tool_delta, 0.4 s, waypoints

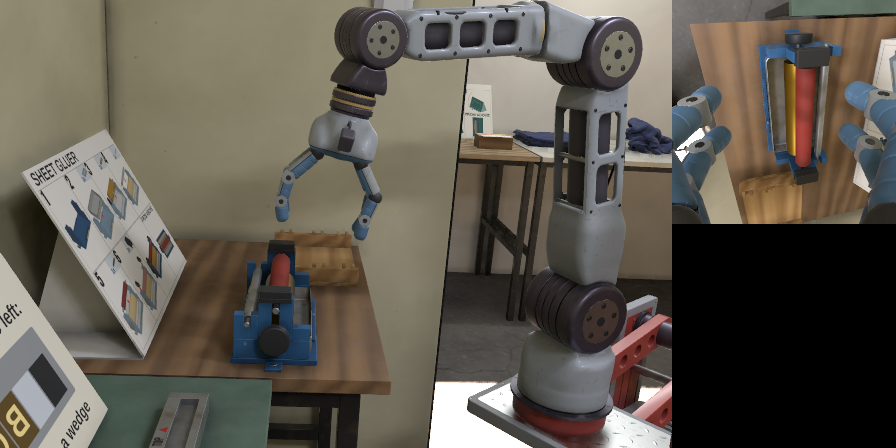R -6 242 908, -20 98 -2, -98 -20 -3, 92, tips 18 -54 146, 18 54 147, -18 54 147, -18 -53 147. Base. Camera 454, 1 27 96, 100 -5 0

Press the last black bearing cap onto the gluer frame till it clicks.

R497489475500500500502t500499500i500502500m500502500r500499500 B500500500
